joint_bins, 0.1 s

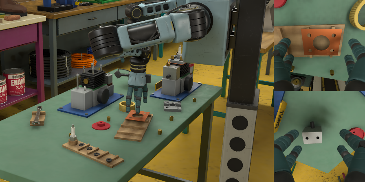R joints 85 73 -95 112 85 -81 17, 428 -319 136, 0 1 -100, 92 38 0, 75, tips 19 -46 131, 19 46 131, -19 46 132, -19 -46 132. L joints 79 37 -108 132 -114 78 12, 281 84 67, 0 1 -100, 5 -100 -1, 108, tips 19 62 131, 19 -62 131, -19 -62 131, -19 62 131. Torso joints 709. Base. Camera -150 1585 648, 26 -91 -32, -96 -29 3

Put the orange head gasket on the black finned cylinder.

122 129 126 123 125 136 124 173 128 128 128 128 128 128 128 128 128 128 128 128 126 127 127 126 126 127 128 246 128 128 128 128 128 128 128 128 128 128 128 128 128 128 128 128
